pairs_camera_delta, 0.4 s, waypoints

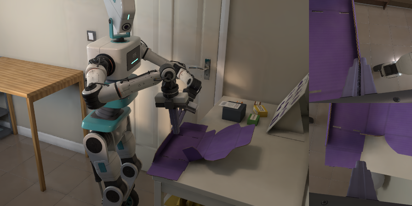R 92 115 1407, 16 90 41, 93 1 -38, 0. L 101 136 1737, -41 91 -9, -89 -39 22, 3. Base. Camera 1694, 0 -92 -39

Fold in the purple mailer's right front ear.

R: position x=+0 y=+0 z=+0 rotation rx=+0.1 ry=+0.0 rz=+0.0 | L: position x=-15 y=+12 z=+12 rotation rx=+10.4 ry=-10.7 rz=+23.2 grip=-3 | base forward=+0 left=+0 turn_left=+0.0
